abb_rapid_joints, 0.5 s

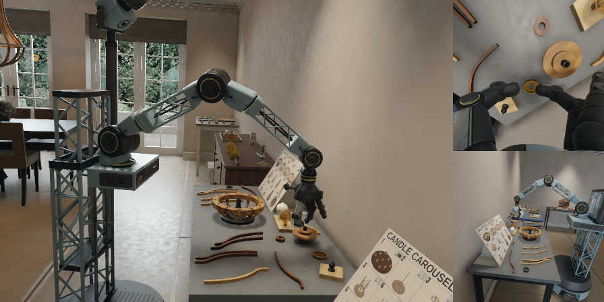R joints 16 54 16 76 -17 52 -52, 867 -96 122, 1 -1 -100, 56 83 0, 28, tips 0 -28 158, 30 121 160, 0 23 159, -30 122 159. Torso joints 493. Base. Camera 655 -1475 674, -8 98 -20, 99 10 5
MoveAbsJ [16.2,54.3,16.2,76.0,-17.2,51.5,-51.8], vmax, fine, tool0;
g_MoveTo 28.0;
Set_thumb [0.0,-28.4,157.6];
Set_index [30.3,121.4,160.0];
Set_middle [0.0,22.9,159.4];
Set_ring [-30.3,121.9,159.5];
Set_torso [492.9];
Set_base [0.0,0.0,0.0];

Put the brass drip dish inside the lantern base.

MoveAbsJ [16.2,56.8,16.2,71.2,-17.1,53.9,-53.0], vmax, fine, tool0;
g_MoveTo 49.7;
Set_thumb [0.0,-38.7,162.0];
Set_index [30.3,125.0,157.2];
Set_middle [0.0,36.7,164.0];
Set_ring [-30.3,124.4,157.1];
